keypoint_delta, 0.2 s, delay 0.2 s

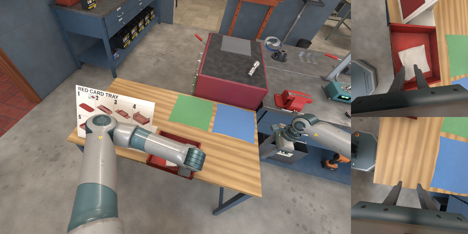R 515 728 389, -13 99 4, 25 0 97, 52. L 88 771 339, -8 92 38, 24 -35 91, 30. Base. Camera 1650, 6 78 62, 100 -8 0

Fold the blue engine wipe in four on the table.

R500500500 L507473510496510485495503483 B500500500
